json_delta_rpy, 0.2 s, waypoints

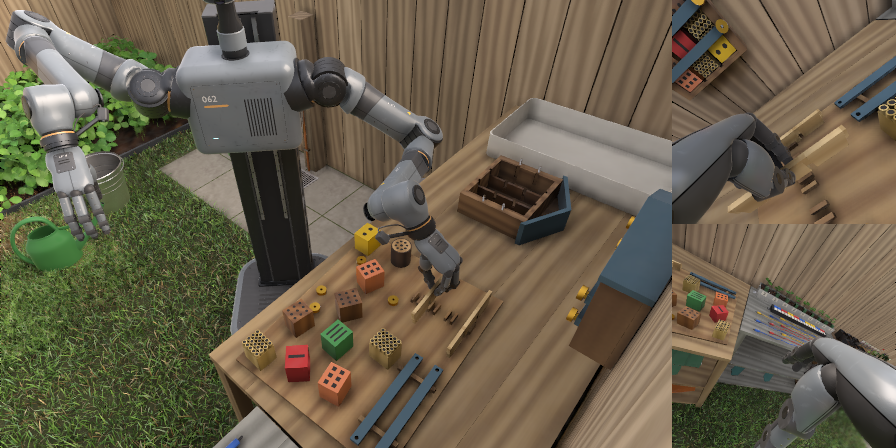R 451 -260 324, 0 1 -100, 94 34 1, 96, tips 17 -13 122, 29 106 123, 6 107 125, -18 107 121. L 512 437 93, 0 -1 -100, -66 -75 0, 2, tips 16 -37 123, 24 -55 125, 6 -55 124, -13 -42 57. Base. Camera 1196 232 946, -73 -1 -68, 3 100 -5

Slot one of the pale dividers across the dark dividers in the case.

{"right": {"position": {"x": 0.1, "y": 0.1, "z": 0.0}, "thumb": {"thumb_x": 0.0, "thumb_y": 0.1, "thumb_z": 0.0}}, "left": {"position": {"x": -13.4, "y": 13.1, "z": 43.5}, "rotation": {"roll": 0.0, "pitch": 0.1, "yaw": 0.0}, "grip": 0.00, "thumb": {"thumb_x": 6.0, "thumb_y": -35.0, "thumb_z": -18.0}, "index": {"index_x": -2.0, "index_y": 21.0, "index_z": -10.0}, "middle": {"middle_x": 0.0, "middle_y": 16.8, "middle_z": -10.0}, "ring": {"ring_x": 0.2, "ring_y": 0.7, "ring_z": 0.4}}}
